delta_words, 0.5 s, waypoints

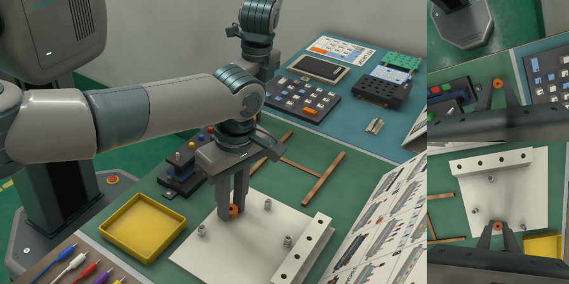R 35 600 535, 0 100 0, -79 0 -61, 27. L 94 606 841, -1 100 0, 70 0 72, 27. Base. Camera 622, 0 63 77, 100 0 0

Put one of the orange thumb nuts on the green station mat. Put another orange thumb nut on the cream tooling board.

R right 0 open 13 L right 0 tipaway 0 open 13 B500500500
